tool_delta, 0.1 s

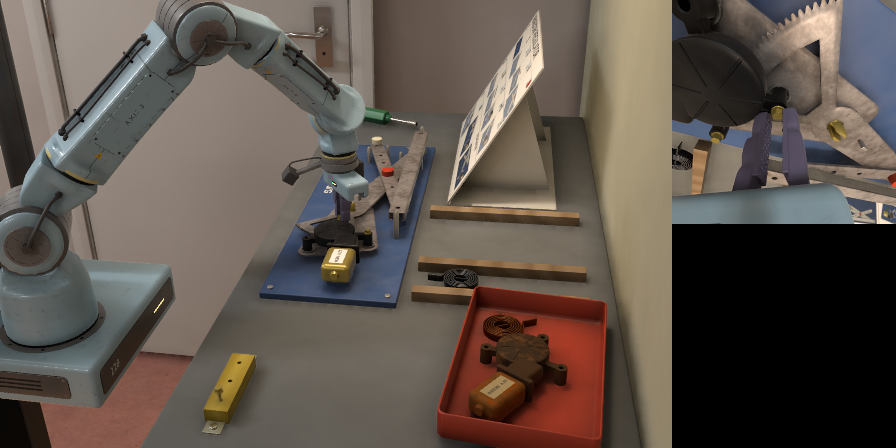R -18 672 1368, 0 100 0, -44 0 90, 12. Base. Camera 727, -2 46 89, 100 4 0

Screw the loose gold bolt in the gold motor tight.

R503502500500500456511
